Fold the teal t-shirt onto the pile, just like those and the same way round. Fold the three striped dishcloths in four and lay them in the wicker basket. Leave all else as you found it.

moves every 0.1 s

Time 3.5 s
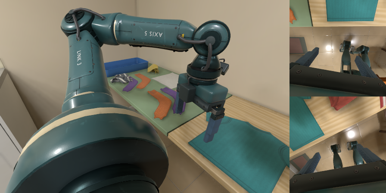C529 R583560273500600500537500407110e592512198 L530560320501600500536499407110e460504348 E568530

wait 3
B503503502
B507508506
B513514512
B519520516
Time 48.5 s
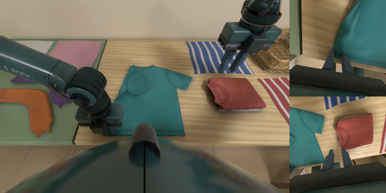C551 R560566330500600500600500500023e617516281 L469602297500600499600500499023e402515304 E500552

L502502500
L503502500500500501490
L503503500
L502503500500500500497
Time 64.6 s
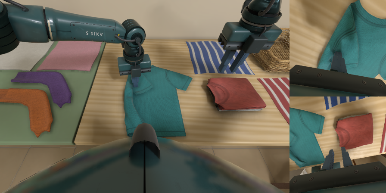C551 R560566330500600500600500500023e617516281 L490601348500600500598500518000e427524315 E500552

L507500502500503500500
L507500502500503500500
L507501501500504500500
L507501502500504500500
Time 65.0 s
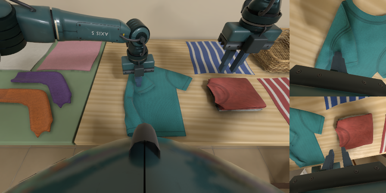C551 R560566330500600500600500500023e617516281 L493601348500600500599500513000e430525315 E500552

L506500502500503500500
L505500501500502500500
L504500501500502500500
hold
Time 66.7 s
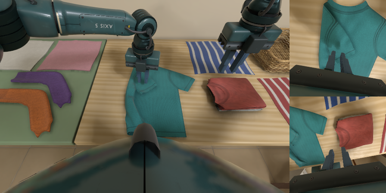C551 R560566330500600500600500500023e617516281 L498595347500600500598500479019e432523315 E500552

L506499497500511500500
L505499497499511500503
L505499496499511500500
L506500496500511500503
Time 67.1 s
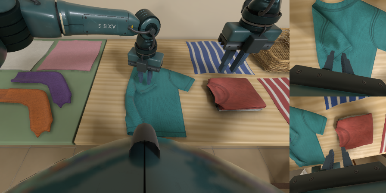C551 R560566330500600500600500500023e617516281 L500594346500600500593500463025e433523315 E500552

L506500496500512500500
L505499497500512500500e504497500
L505499498500511500500
L505499498500511500505
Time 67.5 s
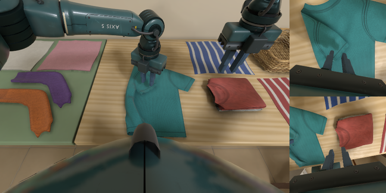C551 R560566330500600500600500500023e617516281 L502594344500600500585500448029e435523316 E500552

L504500497500511500500
L503501497500511500500
L503502498500511500500
L502504498500511500500
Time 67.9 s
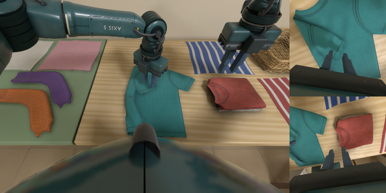C551 R560566330500600500600500500023e617516281 L504595343500600500576501435030e436523316 E500552

L501506499500510500500
L501507499499508500500
L501506499499506500500
L501504499500504500500
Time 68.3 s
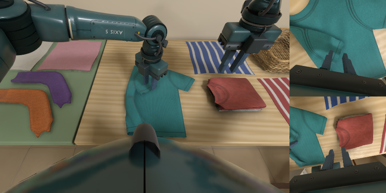C551 R560566330500600500600500500023e617516281 L504597343500600500568500427030e436525316 E500552

hold
L500500500500501500500
hold
hold
L500501500
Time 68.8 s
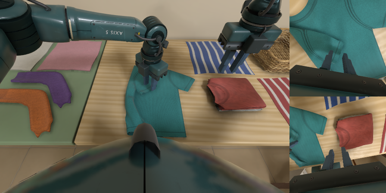C551 R560566330500600500600500500023e617516281 L504597343500600500567500426030e437525316 E500552

L500503500
L500506500
L500508500
L500508500
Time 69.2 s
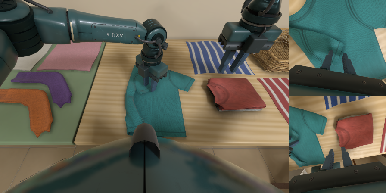C551 R560566330500600500600500500023e617516281 L504599343500600500567500426030e437527316 E500552

L500505500
L500503500
hold
L500502500
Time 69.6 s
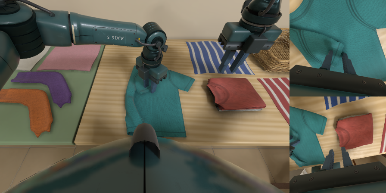C551 R560566330500600500600500500023e617516281 L504601343500600500567500426030e437527316 E500552

hold
L500502500
hold
L499502500
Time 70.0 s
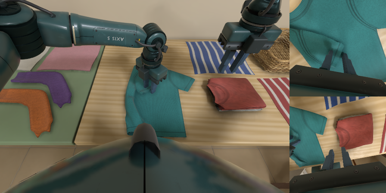C551 R560566330500600500600500500023e617516281 L504602343500600500567500426030e437528316 E500552

L499502500
hold
hold
L500501501500500500494
L499501501
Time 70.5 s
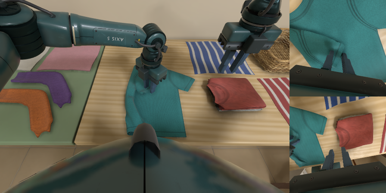C551 R560566330500600500600500500023e617516281 L504602343500600500567500426024e437528316 E500552

L498502501500500500495
L498502501
L498501502499500500496
L498501502
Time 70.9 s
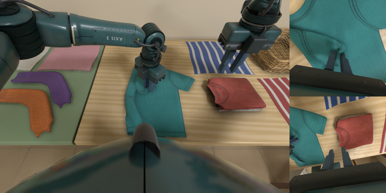C551 R560566330500600500600500500023e617516281 L503602344500600500567500426016e436528316 E500552

L498502502500500500495
L498502502
L498501501500500500497
L498501502
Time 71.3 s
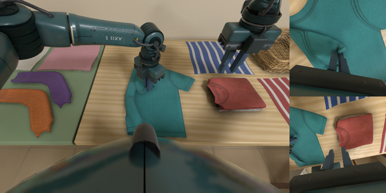C551 R560566330500600500600500500023e617516281 L503602344500600500567500425007e436528316 E500552

L498502502500500500497
L498502502
hold
L499501501
hold
L499502501499500500490
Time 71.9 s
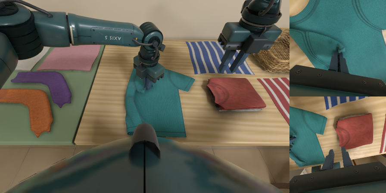C551 R560566330500600500600500500023e617516281 L502602345500600501567501425004e436528316 E500552

hold
hold
L500501500
hold
L500502500
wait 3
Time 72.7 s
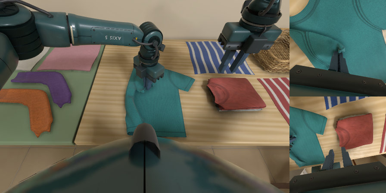C551 R560566330500600500600500500023e617516281 L502602345500600500567500425003e436528316 E500552

L500496501500499500500
L500492501500497500500
L501490502500495500500
L502490502500494500500
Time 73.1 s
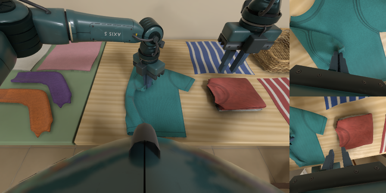C551 R560566330500600500600500500023e617516281 L502599346500600500570500429003e436527316 E500552

L503493503500493500500
L503497503500493500500
L503499504500493500500
L504500504500493500500
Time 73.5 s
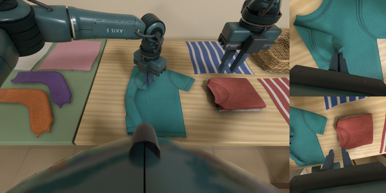C551 R560566330500600500600500500023e617516281 L503597347500600500577500436003e437526316 E500552

L505500504500493499500
L505500504501493499500
L505500504501493500500
L505500505500493500500
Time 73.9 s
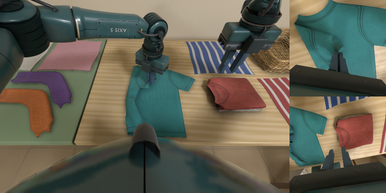C551 R560566330500600500600500500023e617516281 L506597349500600500583500445003e440527316 E500552

L504500505500493500500
L504501504500493500500
L504504504500493500500
L504506505500493500500
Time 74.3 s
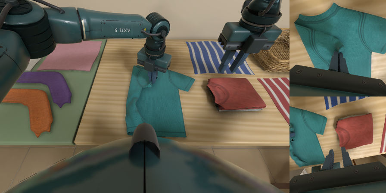C551 R560566330500600500600500500023e617516281 L507598351500600500589500453003e442528316 E500552

L503506504500494500500
L502505503500496500500
L501503501
hold
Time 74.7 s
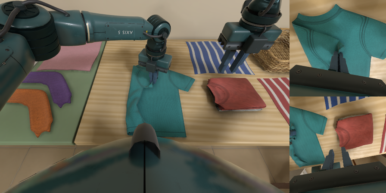C551 R560566330500600500600500500023e617516281 L508600352500600500591500458003e444529316 E500552

L500500500
hold
L500500500500500500510
L502500499500500500509
L504500498500500500514
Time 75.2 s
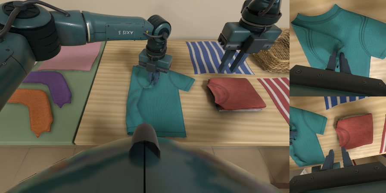C551 R560566330500600500600500500023e617516281 L509600352500600500591500458012e444529316 E500552

L505501498
L505501498500500500517
L505501498
L505500498
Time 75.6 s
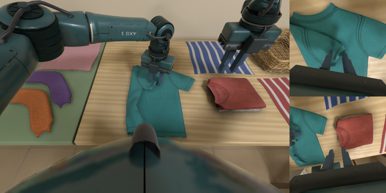C551 R560566330500600500600500500023e617516281 L511600351500600500591500458030e446529316 E500552

L506500497
L508500496
L509500496
L509500496
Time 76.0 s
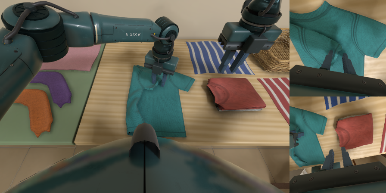C551 R560566330500600500600500500023e617516281 L514600349500600500591500458030e448529316 E500552

L509500496
L508500496
L508500496
L509499496
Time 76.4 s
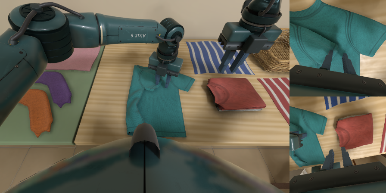C551 R560566330500600500600500500023e617516281 L518600347500600500591500458030e451530316 E500552

L509496497
L508492497
L506487497
L504483498
